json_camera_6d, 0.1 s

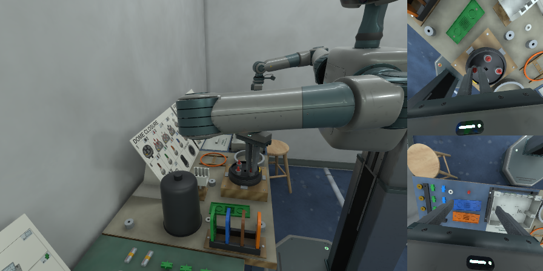R 350 -176 1409, 5 91 41, -26 41 -87, 128. L 194 130 874, 5 91 42, -68 -28 68, 16. Base. Camera 601, -4 -91 -41
{"right": {"position": [0.350, -0.176, 1.409], "rotation": [0.965, 0.066, -0.255, -0.259, 0.409, -0.875], "gripper": 0.128}, "left": {"position": [0.194, 0.130, 0.874], "rotation": [-0.729, 0.315, -0.608, -0.683, -0.276, 0.676], "gripper": 0.016}, "base": [0.000, 0.000, 0.000]}

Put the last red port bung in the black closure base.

{"right": {"position": [0.362, -0.162, 1.434], "rotation": [0.920, 0.129, -0.371, -0.391, 0.391, -0.833], "gripper": 0.128}, "left": {"position": [0.195, 0.130, 0.874], "rotation": [-0.729, 0.315, -0.608, -0.683, -0.276, 0.676], "gripper": 0.016}, "base": [0.000, 0.000, 0.000]}
